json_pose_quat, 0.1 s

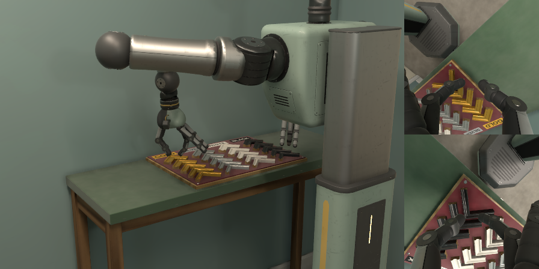R 362 -199 82, 0 8 -100, -70 71 6, 22, tips 0 -20 145, 23 99 132, 0 19 146, -23 101 130. L 374 294 129, -1 -8 -100, 71 70 -6, 22, tips 0 21 145, 23 -103 129, 0 -19 147, -23 -100 131. Base. Camera -981 1088 636, 80 -53 -28, -56 -83 -1
{"right": {"position": [0.362, -0.199, 0.082], "rotation": [0.015, -0.376, 0.926, 0.036], "gripper": 0.022, "thumb": [0.000, -0.020, 0.145], "index": [0.023, 0.099, 0.132], "middle": [0.000, 0.019, 0.146], "ring": [-0.023, 0.101, 0.130]}, "left": {"position": [0.374, 0.294, 0.129], "rotation": [0.011, 0.384, 0.922, -0.038], "gripper": 0.022, "thumb": [0.000, 0.021, 0.145], "index": [0.023, -0.103, 0.129], "middle": [0.000, -0.019, 0.147], "ring": [-0.023, -0.100, 0.131]}, "base": [0.000, 0.000, 0.000]}

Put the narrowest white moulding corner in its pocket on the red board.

{"right": {"position": [0.365, -0.243, 0.101], "rotation": [0.013, -0.376, 0.926, 0.035], "gripper": 0.021, "thumb": [0.000, -0.021, 0.145], "index": [0.023, 0.102, 0.129], "ring": [-0.023, 0.103, 0.129]}, "left": {"position": [0.374, 0.295, 0.129], "rotation": [0.010, 0.384, 0.922, -0.037], "gripper": 0.021, "index": [0.023, -0.104, 0.128], "middle": [0.000, -0.018, 0.147], "ring": [-0.023, -0.103, 0.129]}}
